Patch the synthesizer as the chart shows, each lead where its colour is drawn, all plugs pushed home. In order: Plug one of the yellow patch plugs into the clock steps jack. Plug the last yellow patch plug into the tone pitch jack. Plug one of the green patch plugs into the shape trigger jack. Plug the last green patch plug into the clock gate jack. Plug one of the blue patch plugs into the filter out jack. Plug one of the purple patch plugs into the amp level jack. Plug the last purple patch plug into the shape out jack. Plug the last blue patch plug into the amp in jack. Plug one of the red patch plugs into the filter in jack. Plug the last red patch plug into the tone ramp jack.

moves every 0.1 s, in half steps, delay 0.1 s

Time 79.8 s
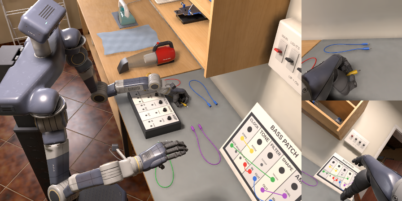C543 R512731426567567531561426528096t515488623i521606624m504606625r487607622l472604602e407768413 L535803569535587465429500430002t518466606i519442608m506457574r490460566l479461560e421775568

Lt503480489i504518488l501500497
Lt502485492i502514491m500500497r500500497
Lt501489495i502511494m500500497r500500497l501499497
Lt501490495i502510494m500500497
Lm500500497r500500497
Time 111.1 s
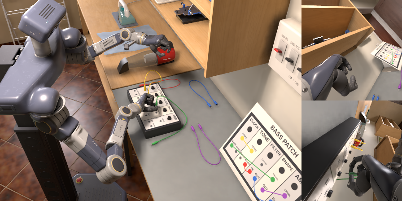C543 R499776541591536523476500597000t516535607i524555609m506545562r490544556l478542551e453752427 L512723577567567469439574529008t518470607i518436608m506457574r490459566l479461560e398747615

hold
hold
hold
R500508504
R502518508t505513492i497489492
R500520504
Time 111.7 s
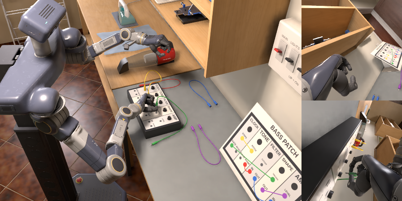C543 R499777542591536523476500597000t516535607i524555609m506545562r490544556l478542551e453753428 L512723577567567469439574529008t518470607i518436608m506457574r490459566l479461560e398747615

R497518499
R498514496i502490495
R497508499
R497502499
hold
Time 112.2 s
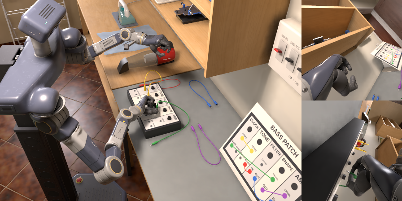C543 R500781542591536523476500597000t519535606i518556609m506545562r490544556l478542551e450756429 L512723577567567469439574529008t518470607i518436608m506457574r490459566l479461560e398747615

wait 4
R496498497
hold
hold
hold
R499498494
R501498488
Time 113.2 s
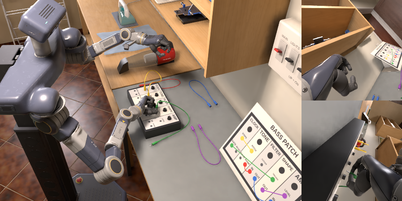C543 R499781542591536523476500597000t519535606i518556609m506545562r490544556l478542551e450756429 L512723577567567469439574529008t518470607i518436608m506457574r490459566l479461560e398747615

R501500488
R500500491
R499500494t501513492i502490494
hold
hold
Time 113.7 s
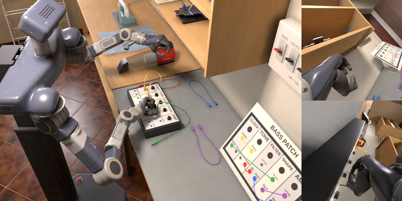C543 R500781540591536523476500597000t519535606i518556609m506545562r490544556l478542551e450756427 L512723577567567469439574529008t518470607i518436608m506457574r490459566l479461560e398747615

hold
R499502498
R499504498
R497506499
R497508499
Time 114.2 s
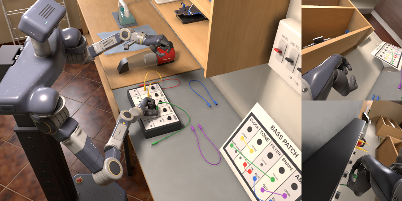C543 R500782540591536522476500597000t518535606i518556609m506545562r490544556l478542551e449756427 L512723577567567469439574529008t518470607i518436608m506457574r490459566l479461560e398747615

R496508500
R495508498
R495508498t501514492i502489494
R496510500t503516490i503486492
Rt503518488i503484490
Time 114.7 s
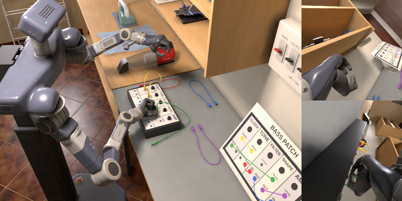C543 R499784540591535523476500597000t517536606i518556609m506545562r490544556l478542551e448758427 L512723577567567469439574529008t518470607i518436608m506457574r490459566l479461560e398747615

Rt504520487i504482488
Rt504522485i504480486
Rt505524483i505478484
hold
R496504497
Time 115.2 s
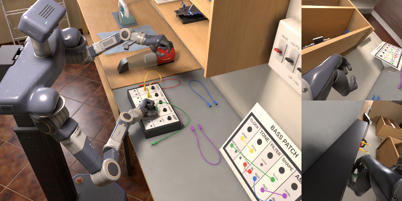C543 R499784541591535523476500597000t516536606i519556609m506545562r490544556l478542551e447758428 L512723577567567469439574529008t518470607i518436608m506457574r490459566l479461560e398747615

R498506496
R498508496
hold
R496504497
R496502497
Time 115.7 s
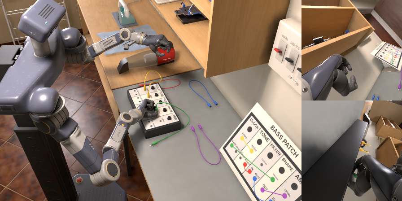C543 R499785540591535523476500597000t516536606i518556609m506545562r490544556l478542551e447758427 L512723577567567469439574529008t518470607i518436608m506457574r490459566l479461560e398747615

hold
hold
hold
R497498499
hold
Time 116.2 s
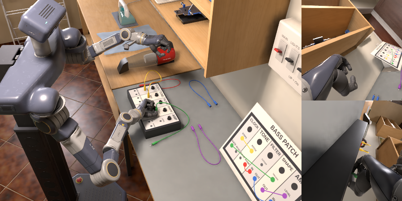C543 R499785540591535523476500597000t516536606i518556609m506545562r490544556l478542551e447758427 L512723577567567469439574529008t518470607i518436608m506457574r490459566l479461560e398747615

hold
hold
Rt503515490i503486491
Rt500503499i500497499
Rt500499500i500501500
Rt500497500i500503500
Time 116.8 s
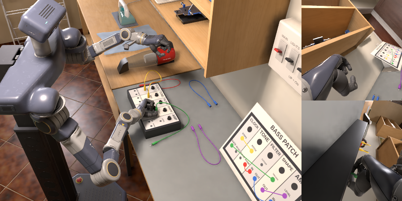C543 R499785541591535523476500597000t516536607i518556610m506545562r490544556l478542551e447758427 L512723577567567469439574529008t518470607i518436608m506457574r490459566l479461560e398747615

Rt500496500i499504500
Rt500494500i499507499m500500502r500499501l500499501
Rt501495500i499506499m500499506r500498505l501498504
Rt501498500i500504499m500498507r500499504l500498503
Ri500501499m500499508r500498506l501498505
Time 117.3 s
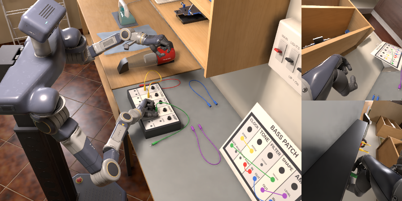C543 R499785541591536523476500597010t517529607i517564609m506544566r490542559l478541553e447758427 L512723577567567469439574529008t518470607i518436608m506457574r490459566l479461560e398747615

Rm500500506r500500504l500500503
Rt500501500l500500503
Ri500499500m500500502r500500502l500500502
hold
Rm500500501l501500501
Rr500499501l501500501
R498496496
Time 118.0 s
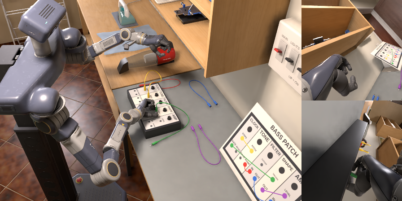C543 R499785541591536523476500597008t517530607i518564608m506543574r490541564l478540558e447758427 L512723577567567469439574529008t518470607i518436608m506457574r490459566l479461560e398747615

R501488497499500503500r500499501
R502482499r500500501l500499501
R500478500498498505500r500500501
R499476498498498505500
R499478498497500504500
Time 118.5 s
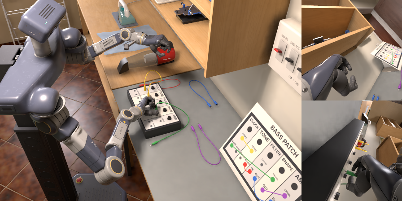C543 R500781541589539523475500597008t517531607i518564608m506543574r490540566l478539560e452754427 L512723577567567469439574529008t518470607i518436608m506457574r490459566l479461560e398747615

R497484499499500503500
hold
hold
hold
Rt501505500i501495500
hold
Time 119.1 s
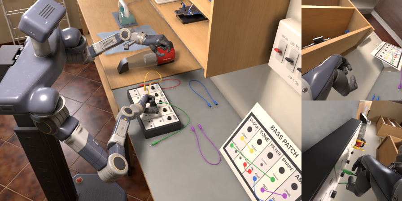C543 R500778541589540523475501597008t517531607i518564608m506543574r490540566l478539560e455750427 L512723577567567469439574529008t518470607i518436608m506457574r490459566l479461560e398747615

Rt500504500i500495500
Rt500502500i501495500
Ri501495500
Rt500501500i501494500
Ri500499500
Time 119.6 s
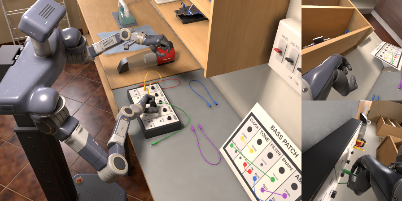C543 R500778541589540523475501597000t518535607i519556609m506543574r490540566l478539560e455750427 L512723577567567469439574529008t518470607i518436608m506457574r490459566l479461560e398747615

Rt501505496i501493495m500500499r500500499l501501499
Rt502515490i503486489m500500497r500500497l501501498
Rt503522484i505479483l501500497
Rt503521486i505480485m500500497r500500497l501500497
Rt502518489i504482488m500500497r500500497
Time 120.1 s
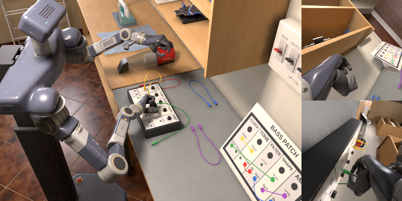C543 R500778541589540522475501597000t518535606i519555608m507543571r490540563l479539557e455750427 L512723577567567469439574529008t518470607i518436608m506457574r490459566l479461560e398747615

Rt502514492i503486491m500500497l501500498
Rt501511494i502489493m500500497r500500497l500500498
Rm500500497l500500498
R499502498t501512493i502488492m500500497r500501497l500500498
R498510496t501514492i500485490m500500497r500501497l500501498
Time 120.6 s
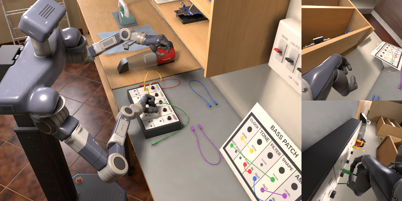C543 R500778541589540523475500597000t518537606i523554609m507544567r490540560l479539554e455750427 L512723577567567469439574529008t518470607i518436608m506457574r490459566l479461560e398747615

R499516494t502516491i501483489m500500497l500501498
R499518494t504518490i504482488m500501498r500501498
R498520496t505519488i505481486m500501498l500501499
R498518496t505521486i505479483r500501499
Rm500501499r499501499l500501499
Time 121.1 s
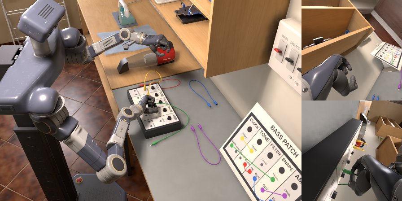C543 R500779541589539523475500597000t515538605i519554608m507545563r490542557l478541552e454751427 L512723577567567469439574529008t518470607i518436608m506457574r490459566l479461560e398747615

hold
Ri505479484r500501499
hold
hold
R498518496
hold
